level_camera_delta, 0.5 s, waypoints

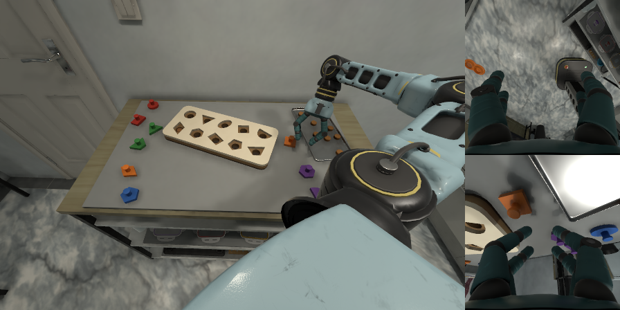R 252 461 446, -25 88 -41, 87 1 -50, 30, tips 18 -23 131, 19 23 131, -19 23 131, -19 -23 131. L -533 299 -123, 0 100 0, 73 0 68, 112, tips 19 66 131, 19 -66 131, -19 -66 131, -19 66 131. Base. Head -43 51. Camera 546, 0 78 63, 100 0 0

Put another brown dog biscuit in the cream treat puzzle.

R636511473496465500500t500499500i500500500m500499500r500500500 L500500500 B500500500
